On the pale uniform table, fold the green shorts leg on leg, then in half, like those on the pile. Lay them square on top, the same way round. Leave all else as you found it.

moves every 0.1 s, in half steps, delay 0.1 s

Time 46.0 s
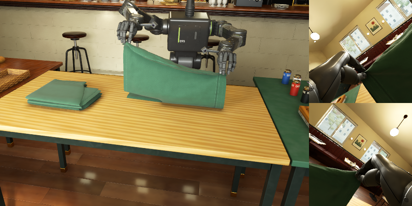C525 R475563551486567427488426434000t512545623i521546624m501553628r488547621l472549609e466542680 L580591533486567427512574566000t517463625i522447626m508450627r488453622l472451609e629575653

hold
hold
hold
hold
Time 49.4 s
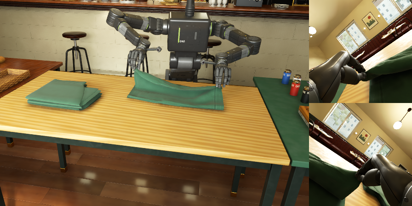C525 R483609599488573433486431428000t512545623i521545624m501553628r488547621l472549609e441558700 L585618563488573433513568572000t517463625i522447626m508450627r488453622l472451609e657589662

R509532549504500499500e497498506 L506514527504500499500
R511528547e495504507 L506514527
R508526543504500499500 L506514525504500499500
R508524541 L505512523
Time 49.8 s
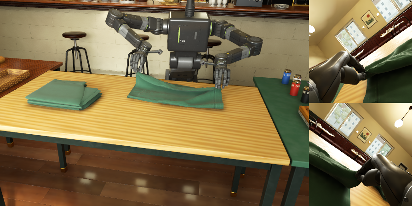C525 R485616609488574434486433427000t512545623i521546624m501553628r488547621l472549609e440559702 L586622569488575435513567573000t517463625i522447626m508450627r488453622l472451609e660590664

R507520539504500501500 L505508522502500500500
R507518537 L505506522502500500500
R507516533502500500500e498500500 L504504518502500500500
R506512527502500500500e505492493 L504504516502500500500
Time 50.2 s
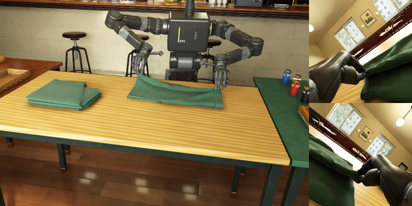C525 R487621617488576436486435425000t512545623i521546624m501553628r488547621l472549609e438561703 L587624573488576436513565575000t517463625i522447626m508450627r488453622l472451609e662591665

R504504516502500500500e506486497 L503502510
R503500508
L502500502
hold
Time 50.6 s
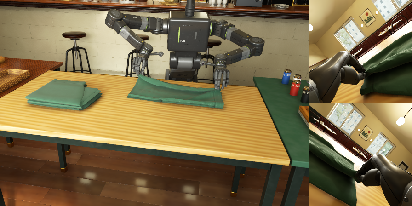C525 R487623619488576437486436425000t512545623i521546624m501553628r488547621l472549609e439559703 L587625574488576437513565575000t517463625i522447626m508450627r488453622l472451609e662591665

hold
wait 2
R500494502 L500494502
hold
hold
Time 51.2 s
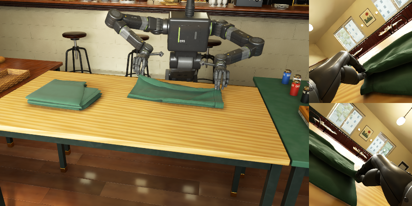C525 R487622619488576437486436425000t512545623i521546624m501553628r488547621l472549609e439559703 L587625574488576437513565575000t517463625i522447626m508450627r488453622l472451609e662591665

L502498502
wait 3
R503502508 L502502502
R504508514 L503504504
R503512520502500500500 L503506506
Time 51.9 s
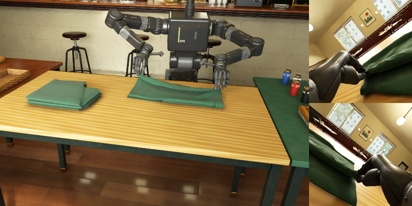C525 R487623620488577437486436425000t512545623i521546624m501553628r488547621l472549609e439559703 L587625574488576437513564575000t517463625i522447626m508450627r488453622l472451609e662591666

R503514522504500499500 L505508507
R503516522 L505510507
R503516520502500500500 L505508507
R502512518502500500500 L503508506e502498500
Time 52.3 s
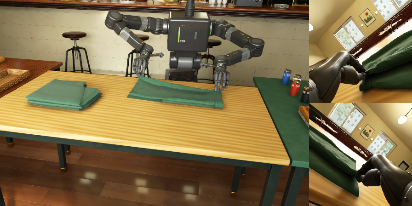C525 R488627625489578438486437423000t512545623i521546624m501553628r488547621l472549609e438561703 L588628576488576437513565575000t517463625i522447626m508450627r488453622l472451609e663593666

R502508516502500500500 L503506506
R501504510
R501500506
L502498502
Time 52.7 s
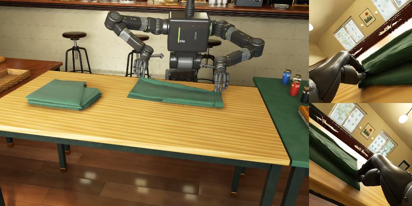C525 R488629627489578439486438423000t512545623i521546624m501553628r488547621l472549609e438562704 L588629576488576437513565575000t517463625i522447626m508450627r488453622l472451609e663592666

hold
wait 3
Rt506525487i498487493 L502496502502502500500t502467485i497520492r500499500
Rt505512494i499498499m503494495r499507501l499506501 Lt500479491i498510496m496504496r499493501l499494501
Rt503490500i501515502m502508497r499516501l498515501 L503496504500500500500t498501498i500493500m496489499r499485501l497484501
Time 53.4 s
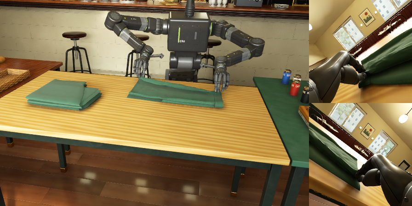C525 R488629627489579439486438423000t512546623i521547625m501554628r487548621l472551610e438562704 L588629576488577437514564576000t517463625i522448626m507449627r487451622l472450610e664592666

R501496504t503479501i500523501m502513498r500519501l500521500 L503496504t498514499i499483500m498480500r499478500l500479500
R501494504t503475502i500520501m502516498r500518500 L503494504t499517500i499483500m499485499r500483499l501486499
R501494506t501483501i499514499m501512499r501511499l501508499 L503492504t499515500i499485499m499488499r501491499l501492499
R501494506502500500500t500493501i500505500m501506500l501505499 L503494506t500505500i500494499m499495499r501496499l501495499
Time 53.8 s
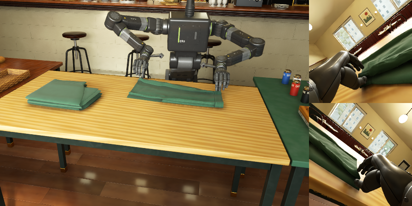C525 R488628627489579439486438423031t515523624i521569626m504570625r487570622l472571610e437562704 L588628576488577437514564576032t515477624i521430626m504431626r487430622l472430610e664592666

R501494504t500499500 L503494506i500499499
R501492504 L503492508
R501492506 L503490508
R500490512504500499500 L506490511502500500500
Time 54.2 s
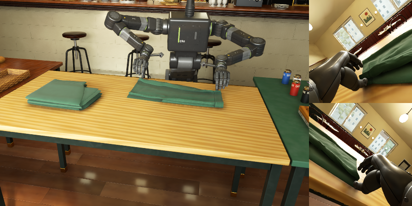C525 R488627628489579440486439422034t515522624i521571626m504572626r488572621l472574609e437562706 L589627578488577437514564576035t515478624i521429625m504428625r488429621l472427609e665591667

R498488516508500499500 L508488517504502499500
R497486521508500499500 L513484524506502497500
R495484523508500499500 L516484530506500499500
R495482523508500499500 L516480530506500499500
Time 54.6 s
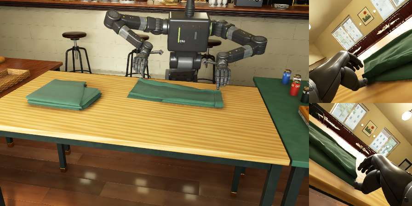C525 R487625632490583445485444419034t515522624i521571626m504572626r488572621l472574609e435561712 L591625582488579440515561578035t515478624i521429625m504428625r488428621l472427609e669589669

R495480521508500499500 L516480526506500499500
R494480517508500499500 L513476518508500499500
R495476511510500499500 L512474512508500499500
R495472507510500499500 L510470511510500497500e506466501
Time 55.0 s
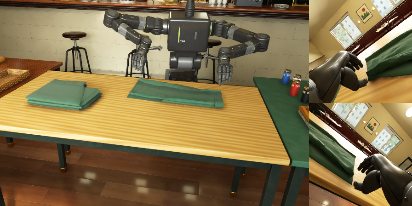C525 R486621635491586450484449415034t515522624i521571626m504572626r488572621l472574609e432561719 L594620586489582444515557581035t515478624i521429625m504428625r488428621l472427609e672584671

R495470507510500499500 L509470509510500497500e504464499
R495466507510500499500 L507464507510500499500e504464499
R497466505510500499500e497484521 L505466505510500499500
R498476502 L505476503506500499500
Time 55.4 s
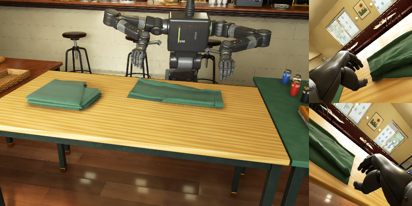C525 R485615637492590457484456412034t515522624i521571626m504572626r488572621l472574609e431559725 L595614588491586451516550585035t515478624i521429625m504428625r488428621l472427609e673577671

hold
hold
R500498500
hold
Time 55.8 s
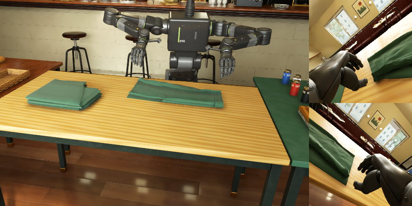C525 R484614636492590457484456411034t515522624i521571626m504572626r488572621l472574609e431558725 L596613588491587451516550585035t515478624i521429625m504428625r488428621l472427609e673576671

hold
R508496485504502499500t500505501i500494500m500494500r500495500l500494500 L481496495504502499500t500494500i500505500m500506500r500505500l500506500
R514496468508504497500t500511501m500488500r500490500l500489500 L460498487510502497500t500489500i500510500m500511500r500511500l500511500
R518498455510504497500t500510500i500493500m500494500r500490500l500495500 L447498481512502496500t500495499i500501500m500501500r500505500l500505500
R520500453512504496500i500493499m500494499r500496500l501495500 L443500482514504496500t501486496i500506498m500503498r500505500l500504500
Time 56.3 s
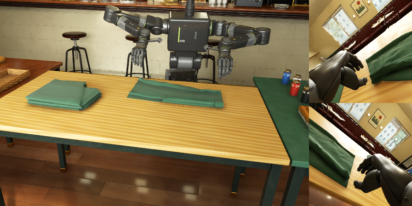C525 R486614632492592461482460410021t515529625i521566626m504564626r488565621l472566609e436550716 L590613586491589455518545587020t515471624i521435625m504435626r487436621l472434609e667575666

R523498450514504496500t500504498i500496499m500498499r500497500 L439496482514504496500t500498500i500504500m500504500r500503500l500502500
R523498448514504496500t500507498i499495499m500496499l500497500 L437498482516504496500i500503500m500504500e435480465
R523500446516504496500t499500500i499500500m499500500 L437502481518504496500t499502502i500502501m500504501e429480467
R523502446516504496500t500503500i500498500m500499500 L436502479518506496500t500494498i500503499m500501499e425484470
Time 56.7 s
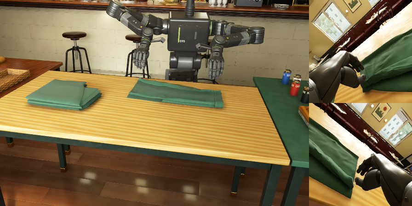C525 R490615621494595471478470407009t515536623i521560625m504560625r488561621l472563609e445542703 L577614582493594466522535591014t515467624i521438625m504438625r488439621l472437609e653571659

R523500448516506496500t501507498i500496499m500498500 L437502481518506496500t501484494i500508497m500504498
R521504451518506496500t500498501i500500501m500500501e543492448 L443506482520506495500t500499500i501500500m500501500
R520504453518506496500m500501500e534506453 L447506481520506495500t500498500i500501500m500502500
R517508459518506496500m500501500e526518456 L451510483519506493500t501495499i500503500m500502500
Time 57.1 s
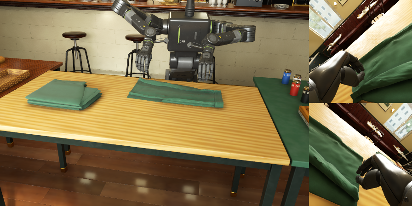C525 R495616610496599484473483405006t515538623i521559625m504560625r488560621l472563609e454539692 L564615578496598480527520594003t516459622i521442624m504441624r488439621l472437609e637569654

R515508464518506496500i500501500e523524459 L456512486521506493500t500506502i500498501m500499501
R514508468518506496500e525518462 L462510487522506495500m500498501
R509512477518506496500 L472512490520506495500
R508510483518506496500 L481512493520506495500
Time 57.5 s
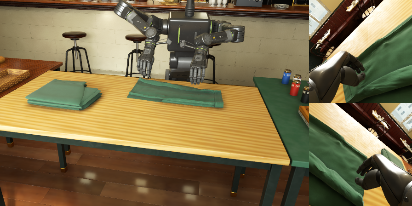C525 R498619602500600497468497405011t515534625i521560626m504560625r488560621l472563609e459542684 L554619575500600496532503595009t516464624i521440625m504440625r488439621l472437609e620570653

R507512491516506496500 L492516497516504496500
R505514495512504496500 L496520499512504496500
R502522500506502497500 L500522500506502497500
R500526500 L501526504502500500500
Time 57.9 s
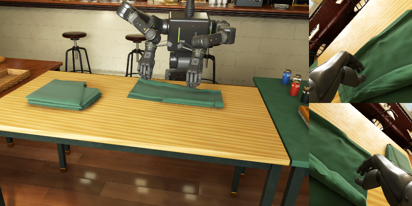C525 R499622600503600508465508407011t515534625i521560626m504560625r488560621l472563609e462544681 L552623574503600507535492593011t515466624i521440625m504440625r488439621l472437609e611573654

R500528502 L503528504
R502524502 L504526501
R503522504 L502520502
R501518504 L503516504
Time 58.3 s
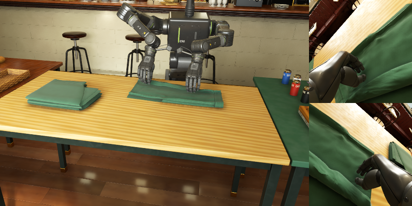C525 R499629601503600508465509407011t515534625i521560626m504560625r488560621l472563609e463547679 L552629574503600508535492593011t515466624i521440625m504440625r488439621l472437609e611577654

R500512502 L503512504
R502508502 L503510504
R502504502
hold
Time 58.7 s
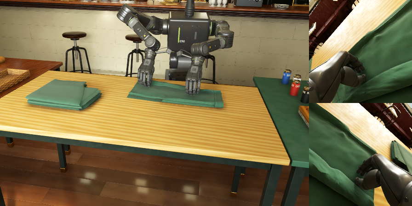C525 R499632601503600508465509407011t515534625i521560626m504560625r488560621l472563609e463548679 L552632574503600508535492593011t515466624i521440625m504440625r488439621l472437609e611578654

hold
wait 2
R503498504t500498500i501502500m500502501r500502500l500502500 L503498506t500503500i500497500m500497500r500497500l500498500
R503500508498500502500t500492499i501508499m500508500r500508500l500507500 L505500507t500509500i500492500m500492500r500492500l500492500
R505498509t500487500i501516499m500512500r500509500l500511500 L505500509498500500500t500514500i500487500m500488500r500491500l500489500
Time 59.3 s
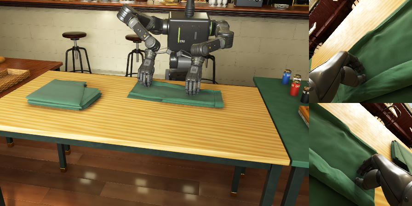C525 R499632601503600508465508407013t515533625i521561626m504561625r488562621l472564609e463548679 L552632575503600508535492593014t515468624i521438625m504438625r488438621l472436609e612578653

R505498507498500500500t500483500i500522499m500518500r500514500l500512500 L505498509t500517500i500484500m500484500r500488500l500488500
R503498508498500500500t500482500i500526498m500522499r500517500l500517500 L505498507498500502500t500518500i500479500m500481500r500483500l500483500
R503498508t500482500i499527497m500527498r500515501l500518499 L505498507498500502500t500518500i500475499m500476499r500479500l501484500
R503498508t500482500i499525496m500529497r500519500l500517497 L505498507t500518500i499473497m500473498r500480500l501485498
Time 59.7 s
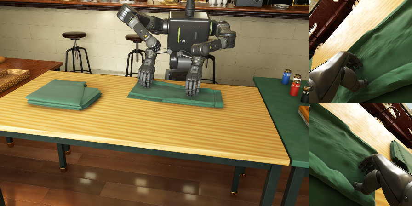C525 R499632602503600506465507407057t515513624i521588624m504582624r488580622l472583610e462547679 L553632576502600506535493594055t515488625i521418625m504419625r487420622l472417610e615578653

R503498508t500482500i499526495m501530496r500520500l500514495 L505498507t500517499i499472495m501470496r500484500l501488496
R503498508498500500500t501483498i500510500m501527495r500517499l500513494 L503498508t500516498i500476492m501473495r500484500l500487494
R503498508t500489498i500497503m500519496l500508496 L503498508498500500500i500486494m501480496l499490495
R505496507m500505500r500506500l500505498 L505496509i500496498m500490498
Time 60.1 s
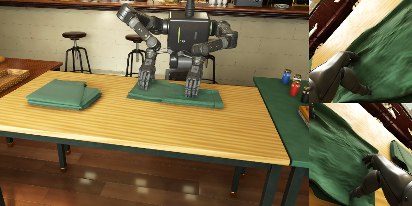C525 R500632604502600506465506406096t515491624i521614621m505619620r488602622l472602604e462547680 L553632577502600506535494594096t515509623i521385619m505384621r487397622l473399604e618578653

R505496507m499488505 L505496509i500505504m500498501
R505496507i501497501m499484506 L503496510i500512506m499503502
R503498510 L503498508m499506503
R503498510m500493502 L505498507m499511503e504494499
